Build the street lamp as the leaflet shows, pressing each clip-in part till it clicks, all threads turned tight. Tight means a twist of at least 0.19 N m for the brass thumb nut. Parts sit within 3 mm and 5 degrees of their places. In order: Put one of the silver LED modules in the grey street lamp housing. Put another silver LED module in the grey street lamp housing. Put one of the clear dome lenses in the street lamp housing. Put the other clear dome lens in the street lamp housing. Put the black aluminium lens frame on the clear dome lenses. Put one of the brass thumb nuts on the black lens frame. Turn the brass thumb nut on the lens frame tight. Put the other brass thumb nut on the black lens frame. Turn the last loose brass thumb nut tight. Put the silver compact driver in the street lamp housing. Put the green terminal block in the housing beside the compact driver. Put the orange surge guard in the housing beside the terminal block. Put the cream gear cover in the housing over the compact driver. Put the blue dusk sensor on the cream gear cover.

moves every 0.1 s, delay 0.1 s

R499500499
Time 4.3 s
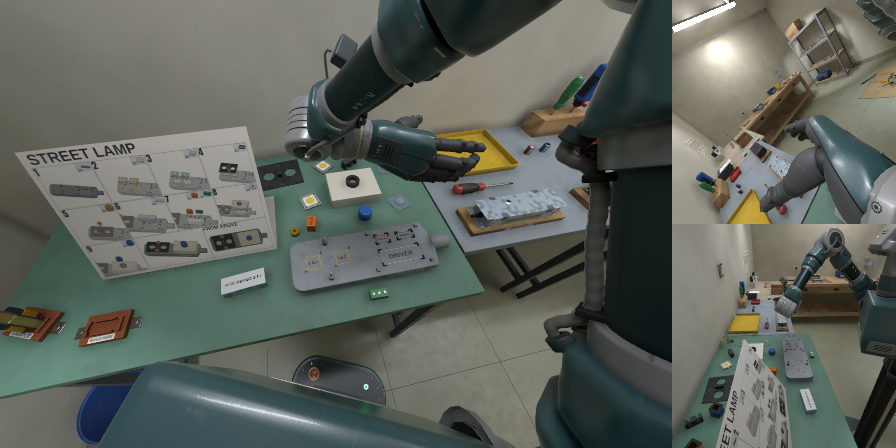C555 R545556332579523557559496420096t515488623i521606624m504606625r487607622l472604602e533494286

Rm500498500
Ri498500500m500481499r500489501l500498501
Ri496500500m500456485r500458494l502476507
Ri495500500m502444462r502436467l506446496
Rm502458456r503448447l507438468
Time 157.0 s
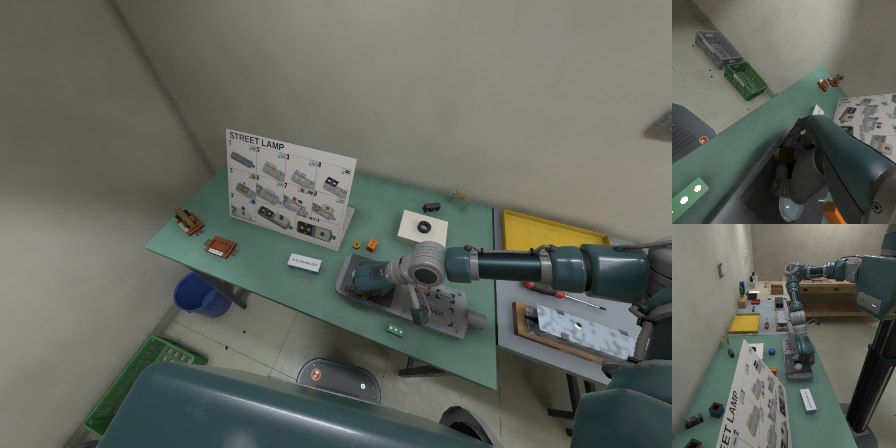C555 R519654297498600502400498509015t514527607i520568609m506545569r490542562l479541556e610564272

Rt490504500i509495500
Rt496506500i503493499
Rt503510498i496490497
Rt508513497i493488495
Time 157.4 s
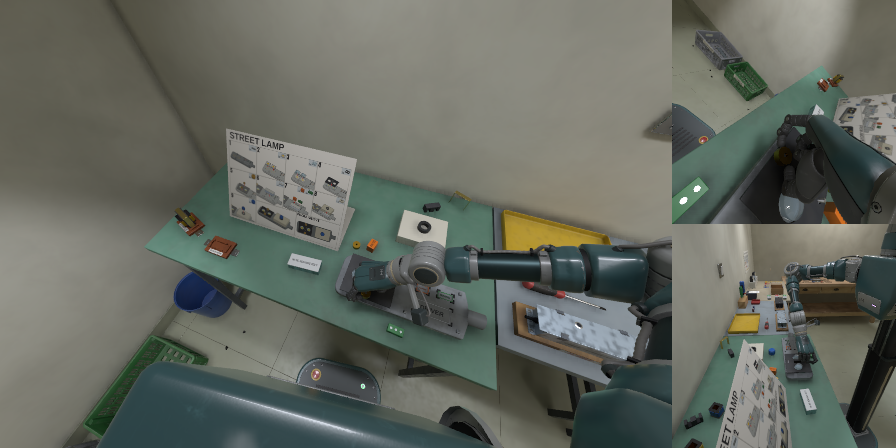C555 R519654297498600502400498509007t504531607i530561608m506545569r490542562l479541556e610564273

Rt509509498
Rt509508497
Ri494491495
Rt509507495
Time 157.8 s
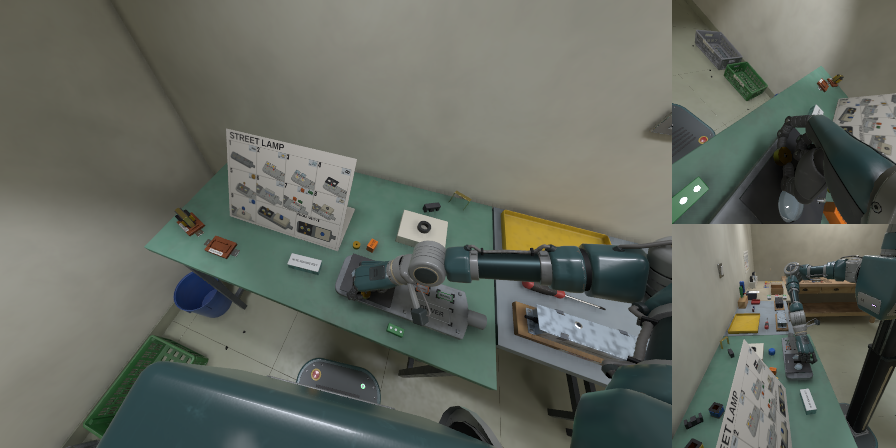C555 R519654297498600502400498509004t507533607i529560609m506545569r490542562l479541556e610564273

Rt510508495i494491494
Rt510508495i494491494
Rt510509495i494490494
Rt509509495i495489494
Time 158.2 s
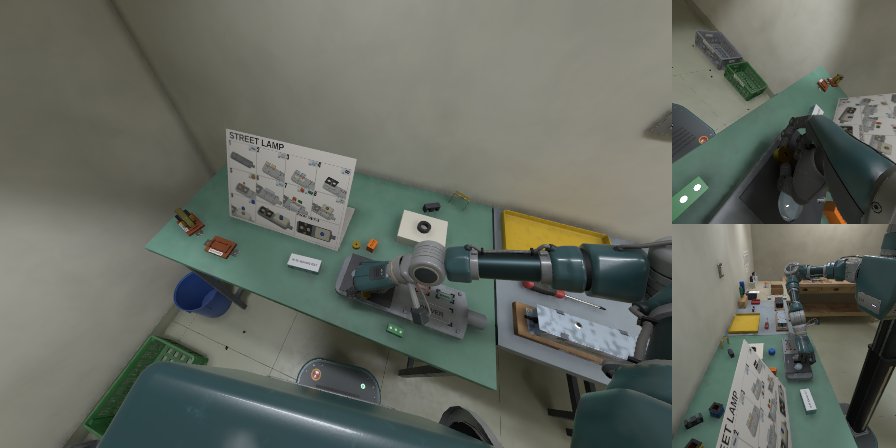C555 R519654297498600502400498509008t512532607i523564609m506545569r490542562l479541556e610564272

hold
Rt503498499i498500499
Rt501497499i499503499
Rt501497499i500504499
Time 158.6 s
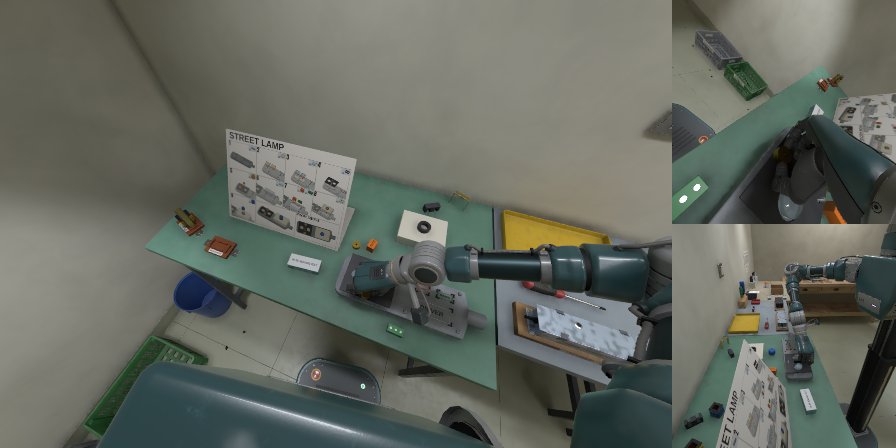C555 R519654298498600502400498509011t517529607i518565609m506545569r490542562l479541556e610564272

Rt498498500i503503500
Rt493500500i508500500
Rt488502500i511497500
Rt487503500i510495500
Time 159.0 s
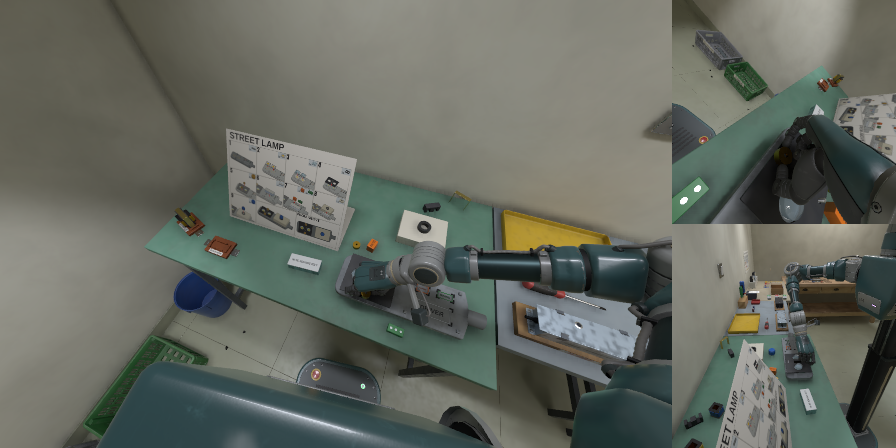C555 R519654297498600502400498509015t513527607i523567609m506545569r490542562l479541556e610564273

Rt493505500i505494500
Rt501508499i498492498
Rt507512497i494489496
Rt508512496i493489495
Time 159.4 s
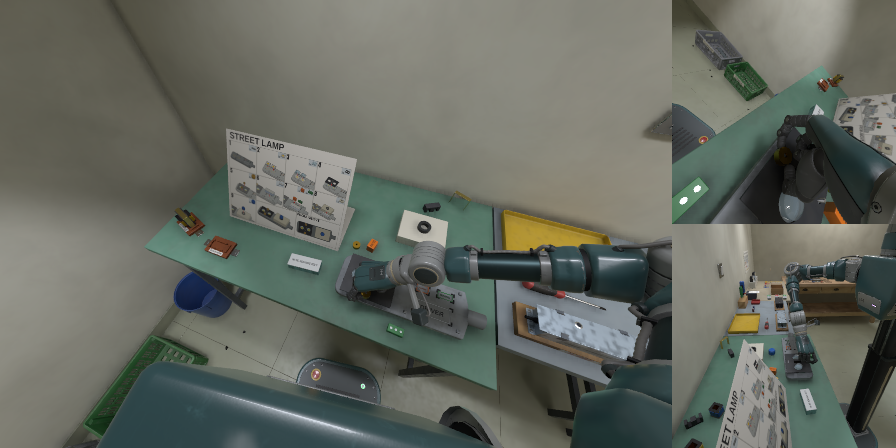C555 R519654297498600502400498509005t505533607i529560608m506545569r490542562l479541556e610564273

Rt509508498i495491496
Rt509507497
Rt510507496i495491494
Rt510508495i494491494
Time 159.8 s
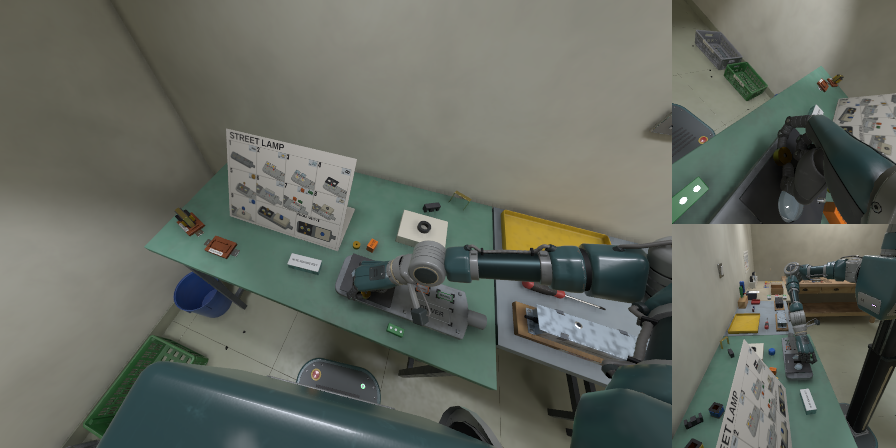C555 R519654298498600502400498509005t507533607i528561609m506545569r490542562l479541556e610564273

Ri493491494
Rt510509495
Ri495489494
Rt508509494
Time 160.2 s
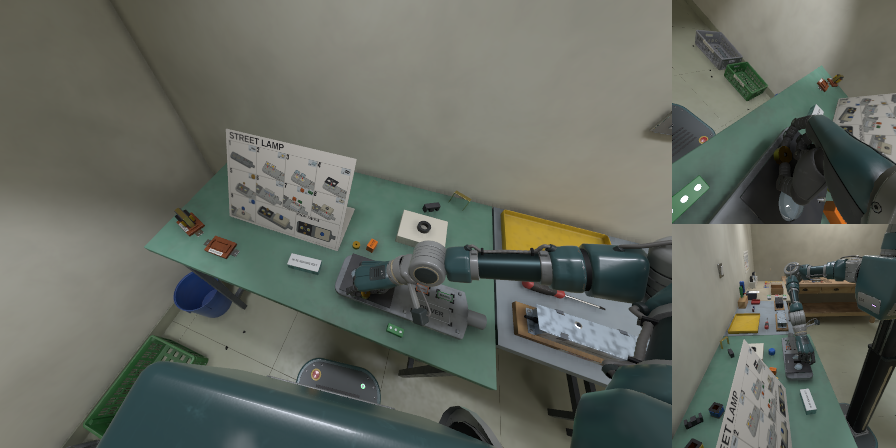C555 R519654297498600502400498509008t513531608i522564609m506545569r490542562l479541556e610564273

hold
Rt502498499i499501499
Rt501497499i500504499
Rt499497499i501504499
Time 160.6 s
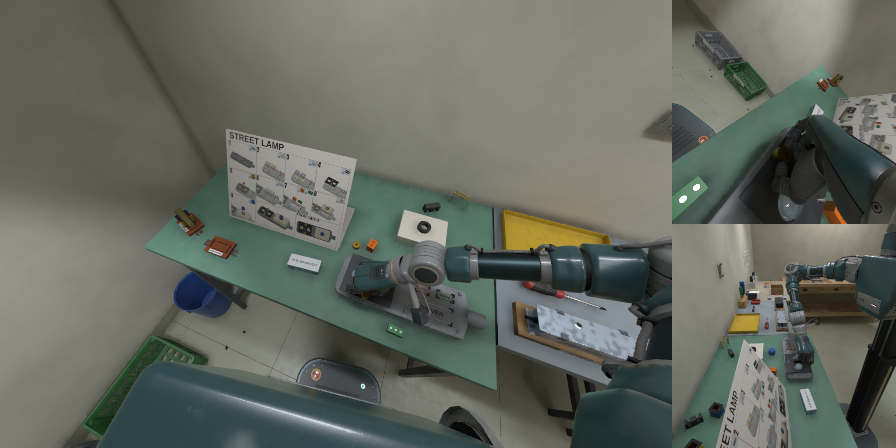C555 R519654297498600502400498509011t517529607i518565609m506545569r490542562l479541556e610564272

Rt495499500i505502500
Rt489501500i509499500
Rt487503500i511496500
Rt491504500i508495500
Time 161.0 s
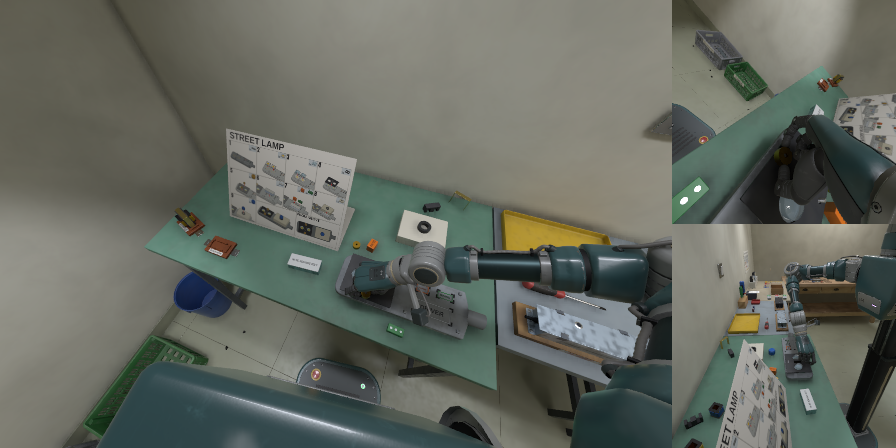C555 R519654297498600502400498509014t509527607i525567608m506545569r490542562l479541556e610564273

Rt499507499i502492499
Rt505510498i495489497
Rt508512497i493488495
Rt508508498i494491496
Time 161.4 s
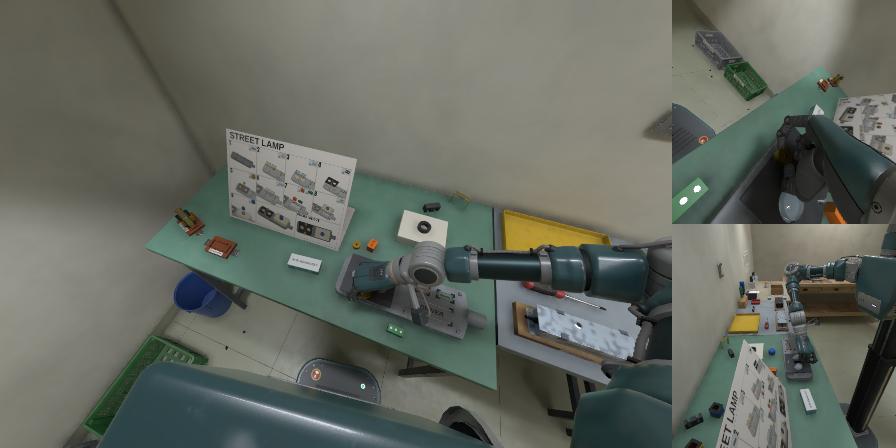C555 R519654297498600502400498509004t505534606i529560608m506545569r490542562l479541556e610564273

Rt509508497
Rt509507497i494491495
Rt509508496i494491494
Rt510508495i494491494
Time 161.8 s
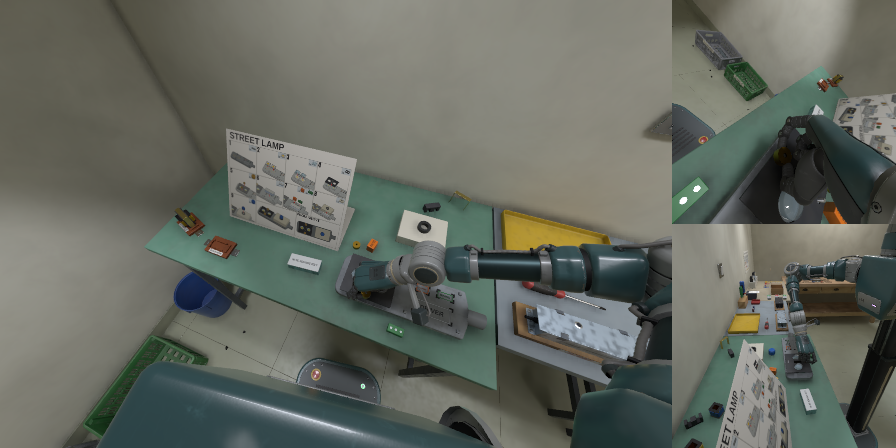C555 R519654297498600502400498509006t508533607i527561609m506545569r490542562l479541556e610564273

Rt510508495i494490494
Rt510509495
Ri496489494
Rt507510495
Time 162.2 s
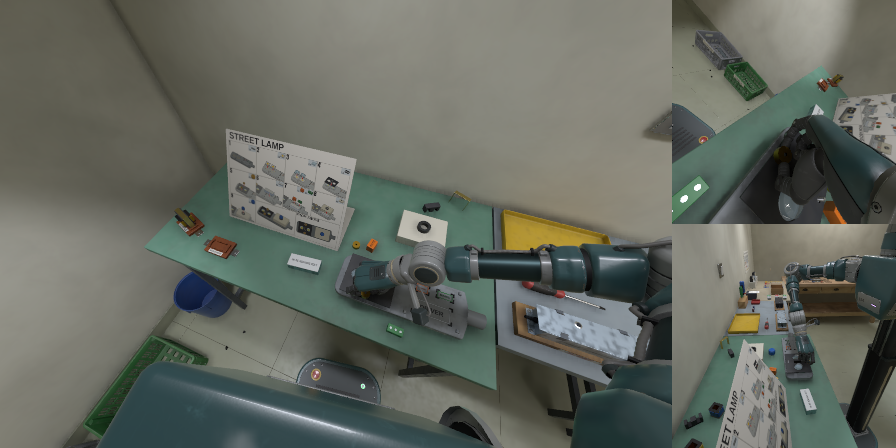C555 R519654298498600502400498509009t514531608i521564610m506545569r490542562l479541556e610564273

Rt502498499i497500499
Rt501497499i499503499
Rt500497499i501504499
Rt497498500i504503500
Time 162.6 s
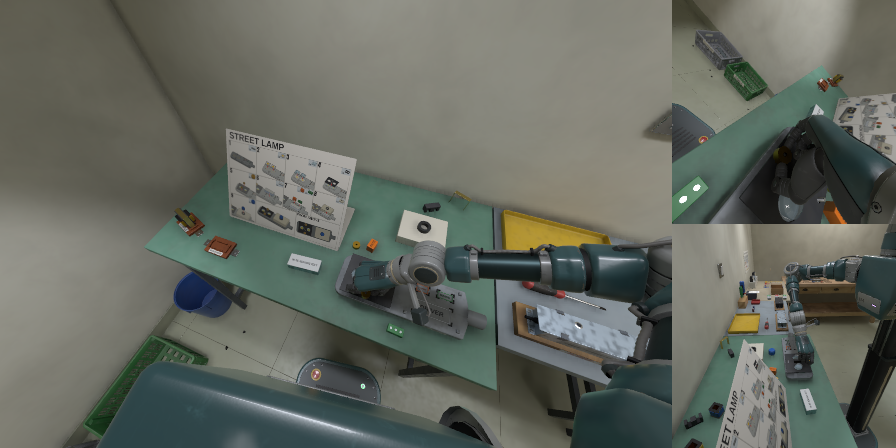C555 R519654297498600502400498509013t517528607i517566609m506545569r490542562l479541556e610564272

Rt492500500i509500500
Rt488502500i511497500
Rt489504500i510495500
Rt495506499i504494499
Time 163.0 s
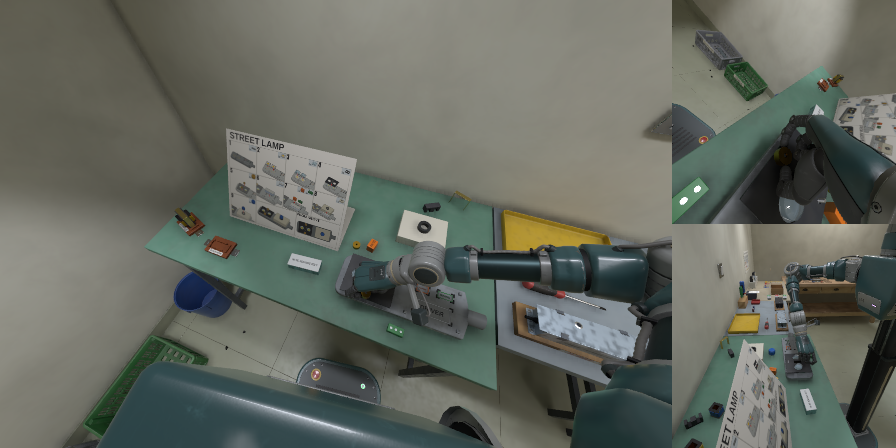C555 R519654297498600502400498509013t507528607i528566608m506545569r490542562l479541556e610564273

Rt502509499i497491498
Rt507512497i493488495
Rt509509498
hold
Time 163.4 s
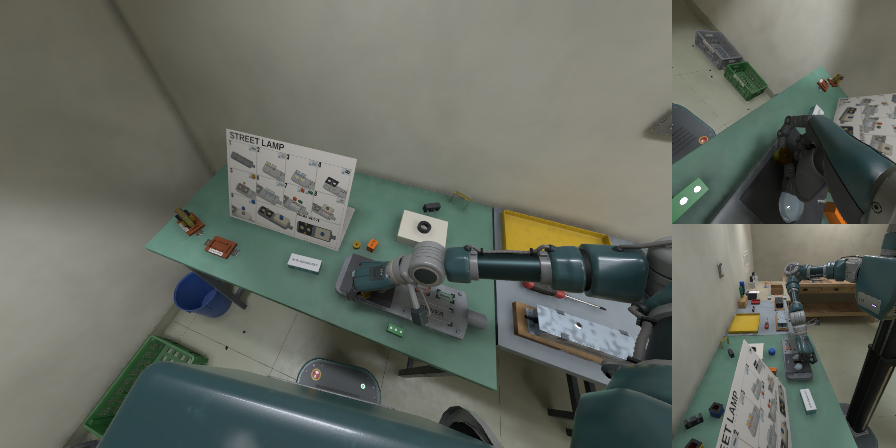C555 R519654297498600502400498509004t505534606i529560608m506545569r490542562l479541556e610564273

Rt509507497i494491495
Rt509508496
Rt509508496i493491495
Rt510508495
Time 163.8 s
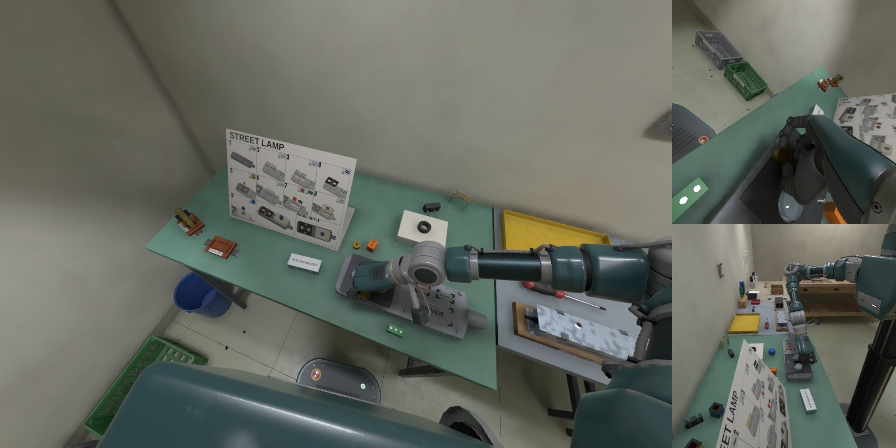C555 R519654297498600502400498509006t508533607i527562609m506545569r490542562l479541556e610564273

Rt510509495i495490494
Rt509509495i496489494
Rt508510495
Rt503498499i497499499
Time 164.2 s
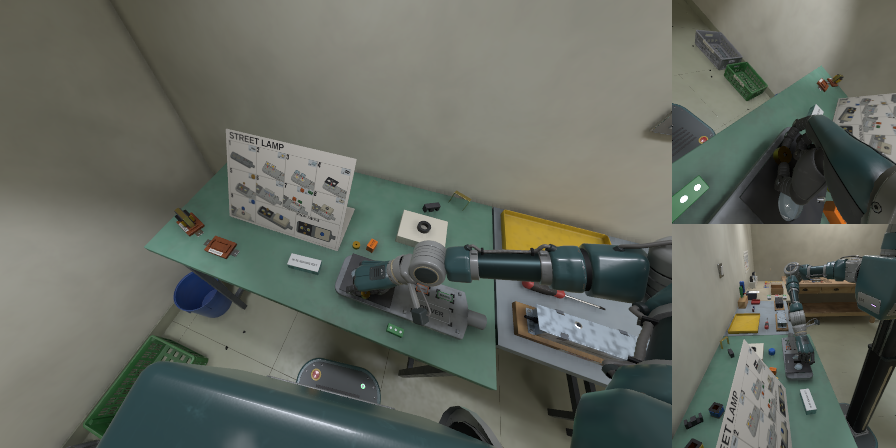C555 R519654297498600502400498509009t515531608i519564609m506545569r490542562l479541556e610564272

Rt502498499i499502499
Rt501497499i500504499
Rt499498499i502503499
Rt494499500i507501500
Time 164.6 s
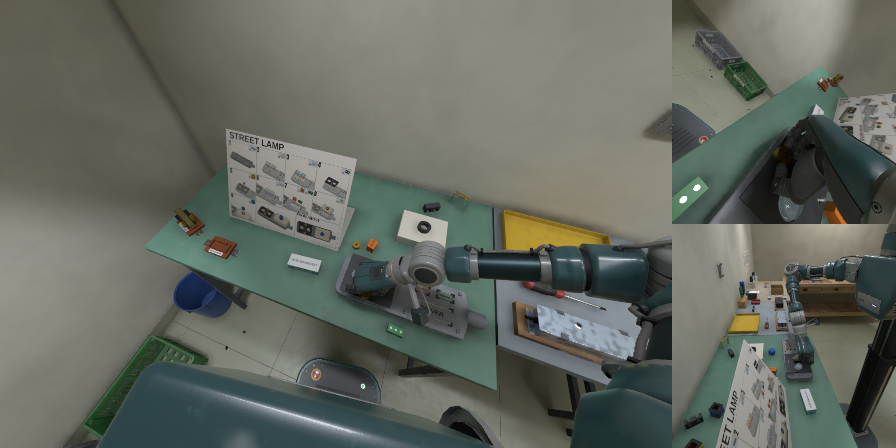C555 R519654297498600502400498509014t517527607i518567608m506545569r490542562l479541556e610564272

Rt489501500i511498500
Rt487503500i511496500
Rt492505500i506495500
Rt500508499i500492498
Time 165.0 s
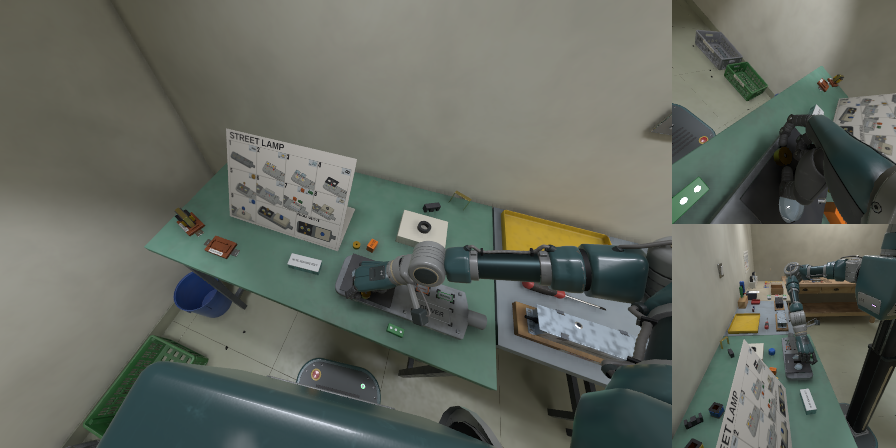C555 R519654297498600502400498509012t505528607i530565608m506545569r490542562l479541556e610564273

Rt506511498i494489497
Rt508512497i493488496
R499500499t508508498i494491496
Rt509508497
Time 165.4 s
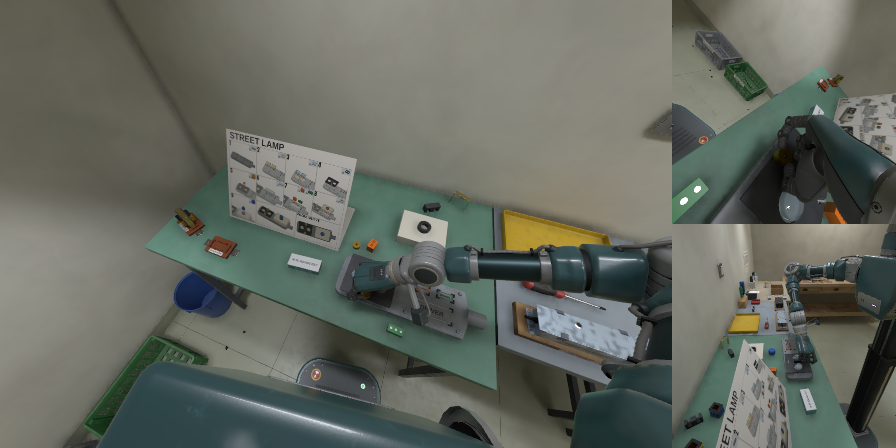C555 R519654297498600502400498509004t505534607i528560609m506545569r490542562l479541556e610564273

Rt510508496
Rt510508495i495491494
Rt510509495i494491494
Rt510509495
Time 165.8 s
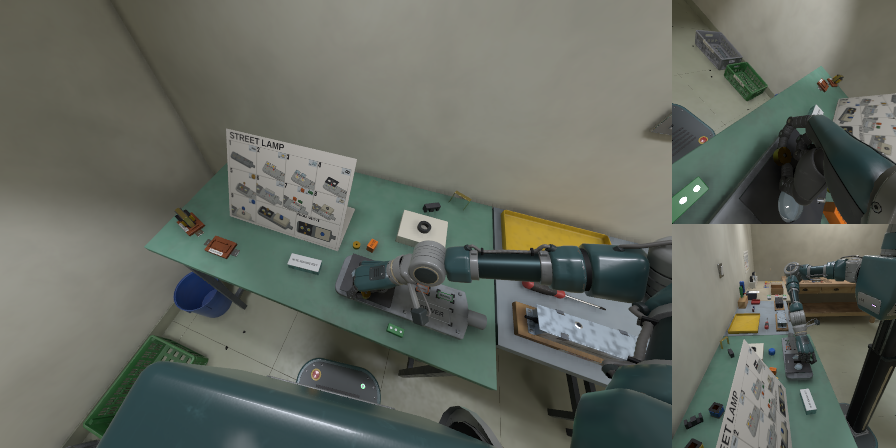C555 R519654297498600502400498509007t509532608i526562609m506545569r490542562l479541556e610564273

Ri495490494
Rt508509495i496489494
hold
Rt504507496i500491496
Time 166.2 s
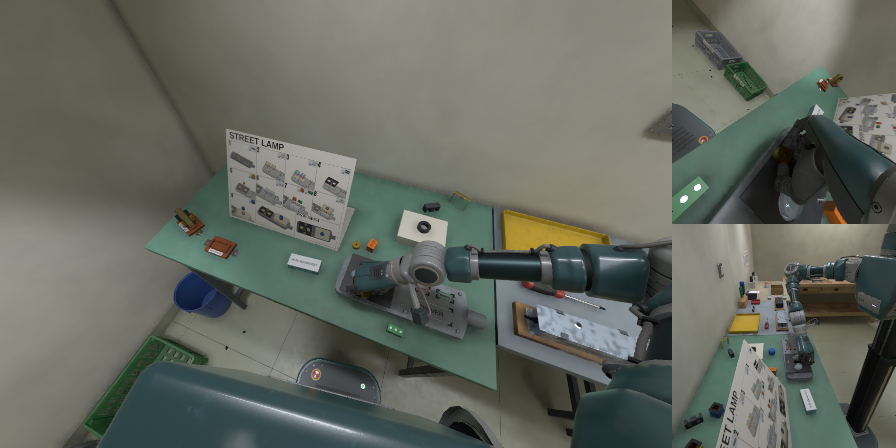C555 R519654297498600502400498509010t515530608i518564609m506545569r490542562l479541556e610564272

Rt502502498i501498498
Rt500497499i500504499
hold
hold
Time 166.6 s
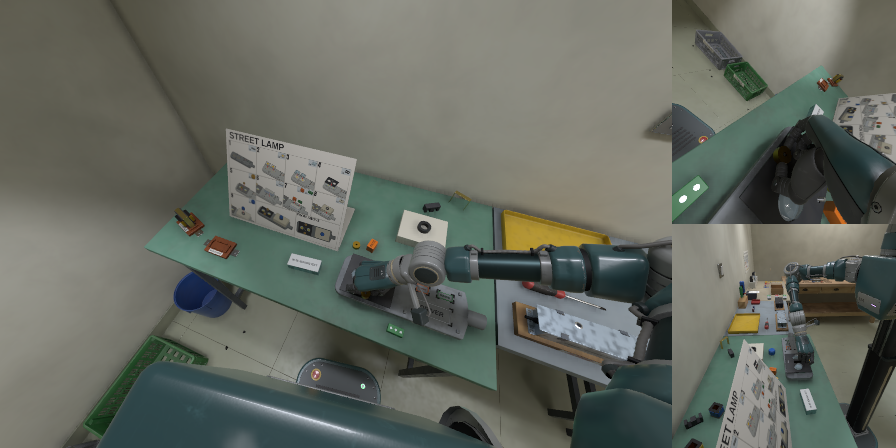C555 R519654297498600502400498509013t517528607i518566608m506545569r490542562l479541556e610564272

hold
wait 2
Rt500499500i500501500m500499502r500500501
Rt500498500m500499505r500500502l500500502
hold
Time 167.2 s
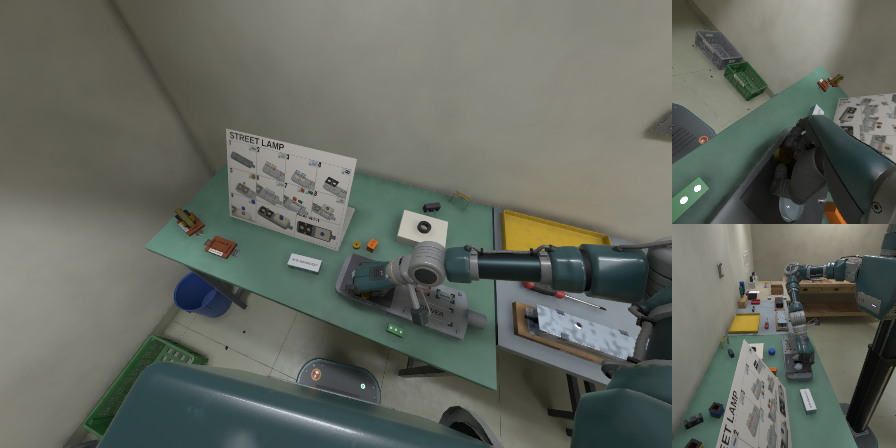C555 R519654297498600502400498509016t517526606i517568608m506544570r490542563l479541556e610564272

Rt501505500i500495500r500498503l500499503
Rt501505500
Ri500495500l500499502
Rt500499499i500499499
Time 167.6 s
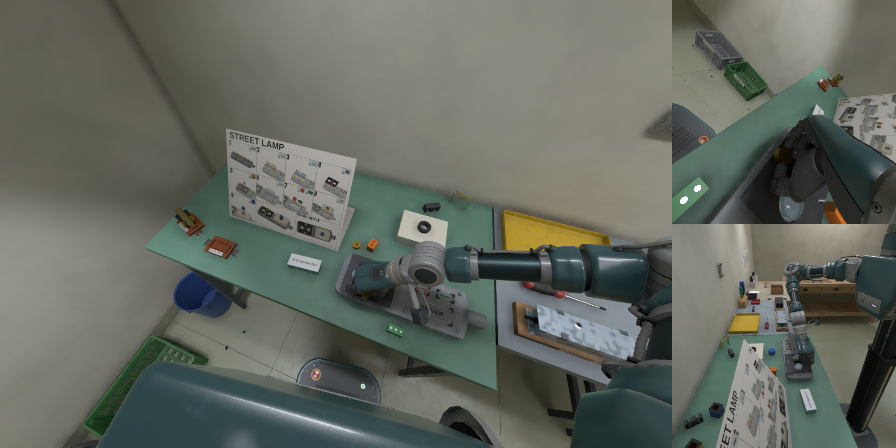C555 R519654297498600502400498509012t517528607i517565608m506544574r490540566l479539559e610564272

Rt500502498i501496497m500500499r500500499l500500499
Rt500506497i501492496m500500497r500500497l500500497
Ri501493497l501500497
Rt500503499i501496499m500500497r500500497
Rm500500497r500500497l501501498
Rm500500497l500500498
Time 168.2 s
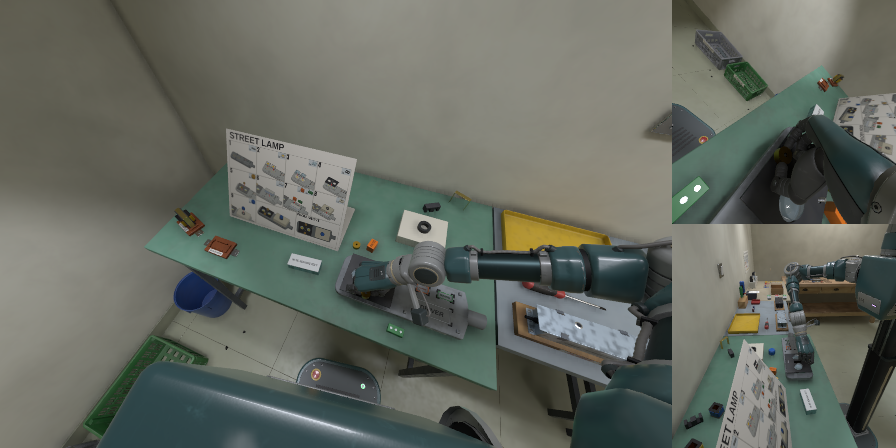C555 R519654297498600502400498509011t517528606i518564607m506544571r490540563l479539557e610564272

Rm500500497r500500497l500500498
Rm500500497r500500497l500500498
hold
Rm500500497r500501498l500501498
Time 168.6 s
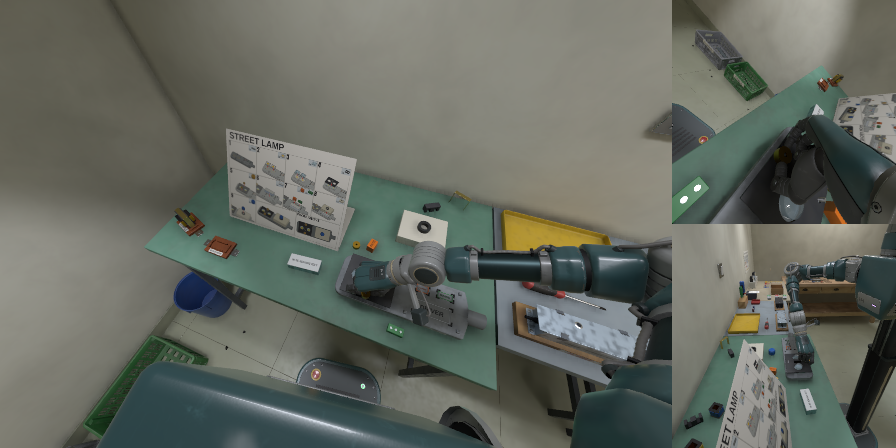C555 R519654297498600502400498509011t518529606i518565608m506544567r490540560l479540554e610564272

hold
hold
Rm500501499r499501499l500501499
hold
hold
Rr500502499
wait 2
Rt501507497i501494497m500500501r500499501l500500501
Rt500499500i500503500m500500502r500499502
R498500499t500497500i501505500m500500503r500499503l500499502
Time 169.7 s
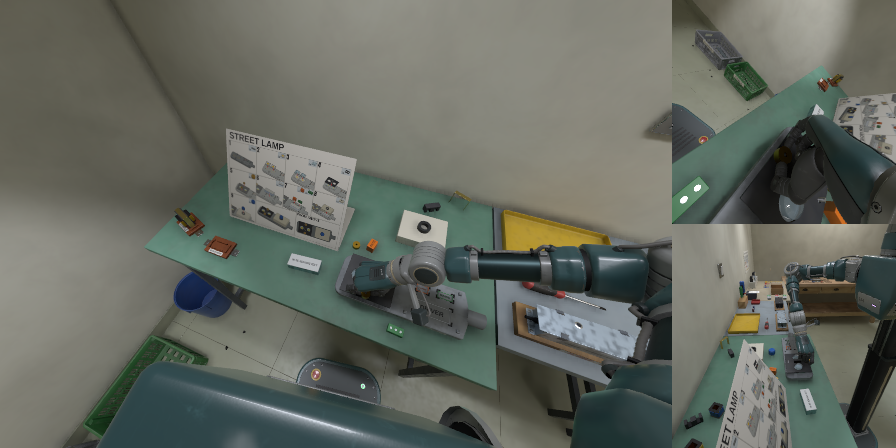C555 R519654297498600502400498509011t518529606i518564608m506545564r490543557l478542552e610564272

Rt496498500i505504500m500500503l501499502
Rt490500500i509500500r500499502l501499502
Rt487502500i512496500m500500502r500499502
Rt489504500i508495500l500500502
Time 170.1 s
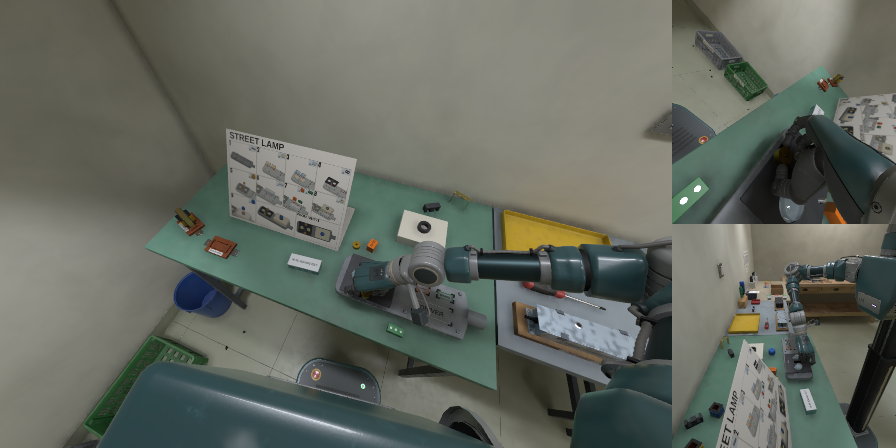C555 R519654297498600502400498509016t516527606i521569608m506545567r490541559l478541554e610564273

Rt496506499i503493499m500500502r500500502
Rt504510498i497490497
Rt508512497i494488496
Rt509508498i494491496
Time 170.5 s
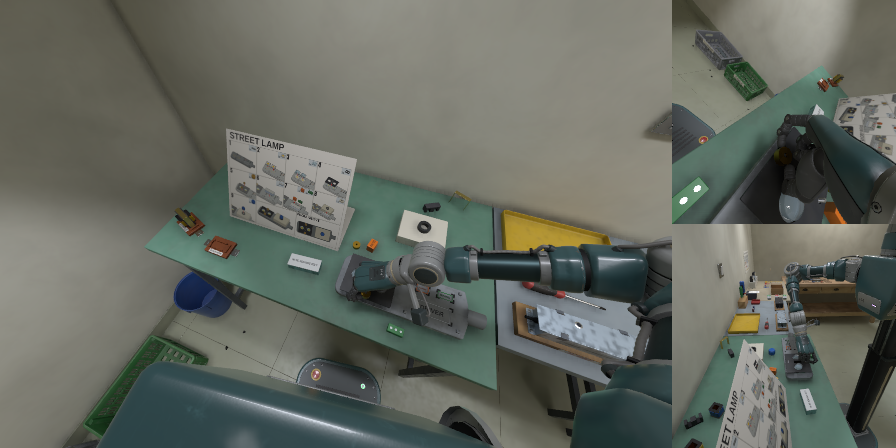C555 R519654297498600502400498509005t505533606i530561607m506545569r490541562l478540556e610564273

hold
Rt509507497i494492495m500500501
Rt509508496i493492495r500500501
Rt510508496l501500501
